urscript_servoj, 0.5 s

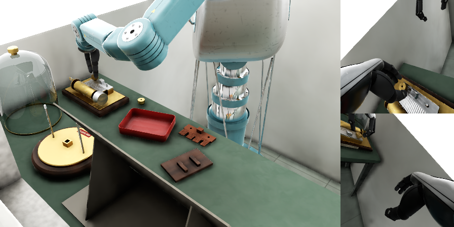R joints -2 13 -43 134 -22 -91 39, 323 -89 95, 0 0 -100, 100 0 0, 55, tips 15 12 124, 21 82 126, 4 82 125. L joints 42 50 -54 101 66 -51 -17, 469 197 84, -1 0 -100, -58 81 1, 31, tips 15 -24 124, 24 -70 125, 7 -70 125. Torso joints 309. Base. Camera -24 1140 617, 19 -80 -57, -98 -22 -1
servoj([-0.0368, 0.2202, -0.7452, 2.3443, -0.3872, -1.5901, 0.6768]) # right
rq_move(110) # right
set_thumb([0.015, 0.012, 0.124]) # right
set_index([0.021, 0.082, 0.126]) # right
set_middle([0.004, 0.082, 0.125]) # right
servoj([0.7302, 0.8698, -0.9413, 1.7700, 1.1578, -0.8897, -0.2891]) # left
rq_move(174) # left
set_thumb([0.015, -0.024, 0.124]) # left
set_index([0.024, -0.070, 0.125]) # left
set_middle([0.007, -0.070, 0.125]) # left
set_torso([0.309])
set_base([0.000, 0.000, 0.0000])

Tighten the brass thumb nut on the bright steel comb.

servoj([-0.0369, 0.2203, -0.7453, 2.3422, -0.3877, -1.5884, 0.6776]) # right
rq_move(108) # right
set_thumb([0.015, 0.011, 0.124]) # right
set_index([0.021, 0.083, 0.126]) # right
servoj([0.4829, 0.6558, -0.7703, 1.9947, 0.2181, -1.3425, 0.9274]) # left
rq_move(173) # left
set_thumb([0.016, -0.024, 0.124]) # left
set_base([0.000, 0.000, 0.0002])
